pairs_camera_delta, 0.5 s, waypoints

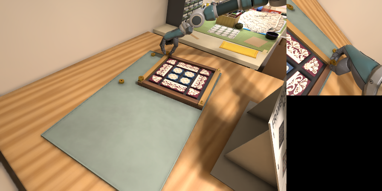R 135 -236 983, -8 74 67, -94 -28 19, 16, tips 16 32 124, 24 62 126, 7 65 125, -10 41 58, -21 40 53. Base. Camera 522, 3 -75 -66

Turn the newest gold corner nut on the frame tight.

position x=+1 y=+0 z=+1 rotation rx=-1.2 ry=+20.2 rz=+17.5 grip=-15 thumb thumb_x=+1 thumb_y=+10 thumb_z=-3 index index_x=-2 index_y=-8 index_z=-2 middle middle_x=-1 middle_y=-6 middle_z=-2 ring ring_x=-1 ring_y=+1 ring_z=-2 little little_x=+0 little_y=+1 little_z=-2 | base forward=+0 left=+0 turn_left=+0.0
